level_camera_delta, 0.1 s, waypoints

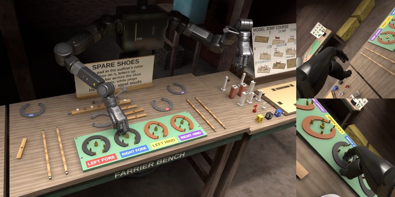R -74 887 936, 2 100 -4, 64 -4 -76, 35, tips 16 21 124, 24 71 126, 6 72 126, -10 40 62, -22 39 56. L 540 617 1200, 0 100 0, -6 0 100, 34, tips 15 -22 125, 23 -71 125, 7 -72 126, -10 -40 66, -21 -39 60. Base. Camera 920, 4 59 81, 100 -7 0

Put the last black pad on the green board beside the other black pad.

R499479500500500500504t499497501i500500500m500500500r500500504l500500503 L500500500500500500499t500500500i500499500m500500499r500500499l500500499 B500500500
